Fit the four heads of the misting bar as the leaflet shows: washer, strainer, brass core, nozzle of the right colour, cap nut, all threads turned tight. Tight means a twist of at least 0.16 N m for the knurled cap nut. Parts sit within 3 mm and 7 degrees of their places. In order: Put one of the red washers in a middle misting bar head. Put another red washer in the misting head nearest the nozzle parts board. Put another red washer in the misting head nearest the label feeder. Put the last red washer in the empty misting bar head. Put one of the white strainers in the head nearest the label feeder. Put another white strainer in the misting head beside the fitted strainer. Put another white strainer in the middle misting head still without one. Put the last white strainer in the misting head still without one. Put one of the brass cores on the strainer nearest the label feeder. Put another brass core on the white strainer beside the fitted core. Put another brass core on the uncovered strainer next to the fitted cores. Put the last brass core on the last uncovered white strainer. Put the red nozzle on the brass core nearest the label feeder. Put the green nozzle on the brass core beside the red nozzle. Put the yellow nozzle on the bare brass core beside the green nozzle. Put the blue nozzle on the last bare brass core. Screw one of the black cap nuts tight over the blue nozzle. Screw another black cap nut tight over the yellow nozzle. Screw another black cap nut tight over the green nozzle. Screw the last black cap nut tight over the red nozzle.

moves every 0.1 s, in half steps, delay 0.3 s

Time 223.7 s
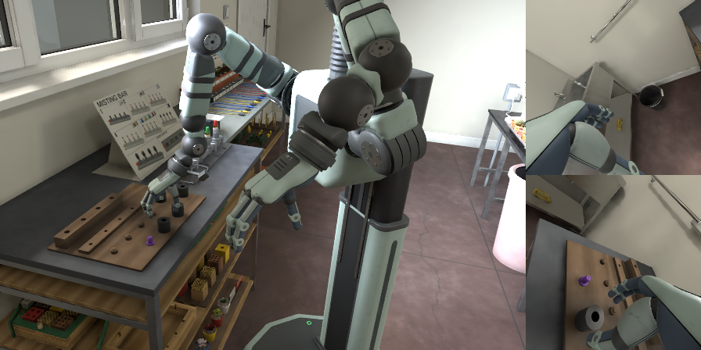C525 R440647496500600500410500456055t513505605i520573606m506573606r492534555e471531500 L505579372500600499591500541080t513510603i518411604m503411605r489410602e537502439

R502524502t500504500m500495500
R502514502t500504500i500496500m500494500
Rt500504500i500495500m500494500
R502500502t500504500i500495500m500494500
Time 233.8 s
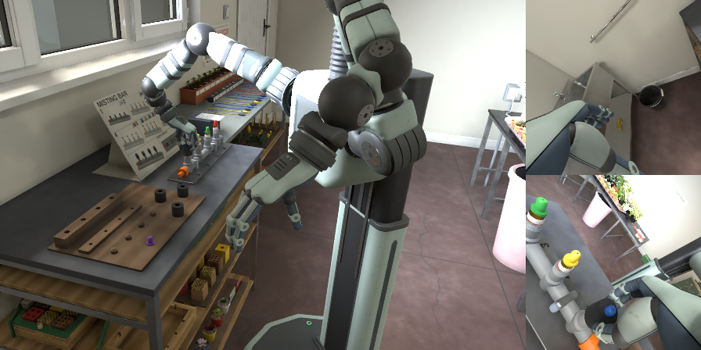C525 R442636586500600501598500481027t514518604i519559606m505556606r491536547e461544567 L505579372500600499591500541080t513510603i518411604m503411605r489410602e537502438

hold
hold
R502502502500496500500t501508499i500495499m500496499
R502502502500494500500t500501500i500499500m500499500
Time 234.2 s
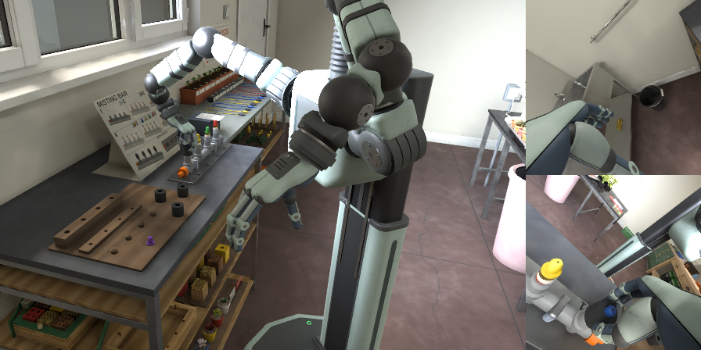C525 R442636586500600500590500456027t514518604i519559606m505556606r491536547e463546573 L505579372500600499591500541080t513510603i518411604m503411605r489410602e537502438

Rt500499500i500501500m500501500
hold
Rt500499500i500501500m500501500
Rt500499500i500501500m500501500
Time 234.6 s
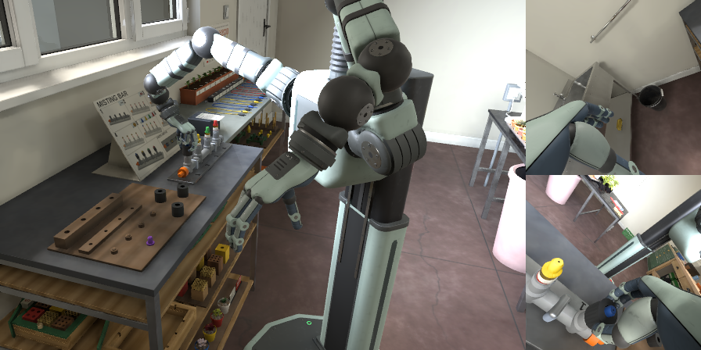C525 R442636586500600500591500458028t514517604i520559606m504556606r491536547e463546573 L505579372500600499591500541080t513510603i518411604m503411605r489410602e537502439

R504500500500494500500t500495500i500504500m500504500
R504500500500484500500t500493500i500509499m500512499r500499503
R502498500500462500500t500495500i500507499m501511499r500499504
R502496498498440500500t499498500i500503499m501506499r500499504
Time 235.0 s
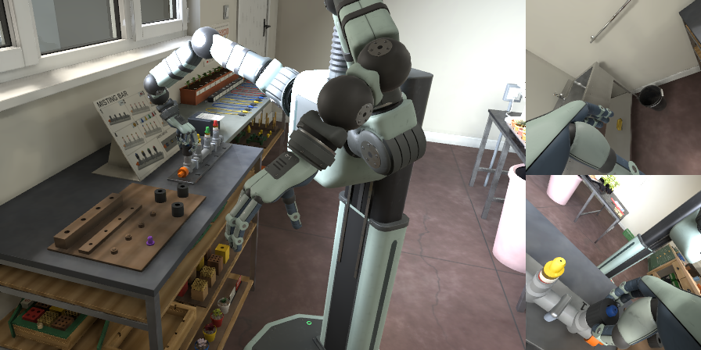C525 R442636587500600500591500458032t513516604i520561606m504558606r491536547e463546573 L505579372500600499591500541080t513510603i518411604m503411605r489410602e537502439

R504496498498416500500t499501500r500499504
R504498500500396500500i500499500m500499500r501499504
R502496500500388500500t500501500
R502496500500388500500r500499502
